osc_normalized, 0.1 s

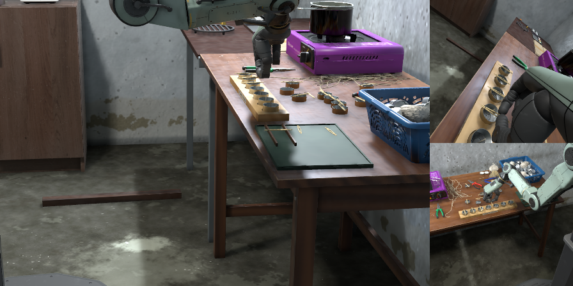R 614 158 62, 0 4 -100, 13 99 4, 0, tips 22 46 129, 25 65 131, 8 52 85, -13 49 76. Camera 128 -1586 480, 19 93 -31, 98 -20 1

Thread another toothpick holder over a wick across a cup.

[0.004, 0.039, -0.016, 0.000, 0.000, 0.000, 1.00, 0.000, 0.000, 0.000, 0.000, 0.000, 0.000, 0.000, 0.000, 0.000, 0.000, 0.000, 0.000]
